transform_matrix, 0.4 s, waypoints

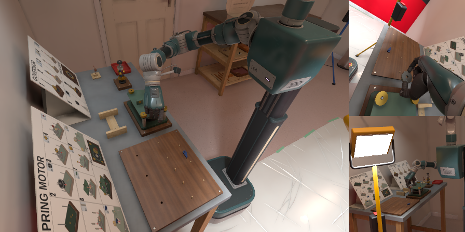R 477 -76 102, -1 0 -100, 18 98 -1, 17, tips 17 24 107, 17 68 108, 6 45 63, -10 42 56, -22 42 51. Base. Camera 658 470 671, -30 -65 -70, -93 36 7
matrix: -0.983 0.183 -0.007 0.477 0.183 0.983 -0.004 -0.076 0.006 -0.005 -1.000 0.102; gripper: 0.017; thumb: 0.017 0.024 0.107; index: 0.017 0.068 0.108; middle: 0.006 0.045 0.063; ring: -0.010 0.042 0.056; little: -0.022 0.042 0.051
base: 0.000 0.000 0.000

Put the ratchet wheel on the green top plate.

matrix: -0.987 0.159 -0.004 0.483 0.159 0.987 -0.009 -0.143 0.002 -0.009 -1.000 0.106; gripper: 0.002; thumb: 0.017 0.029 0.105; index: 0.019 0.060 0.105; little: -0.022 0.042 0.050
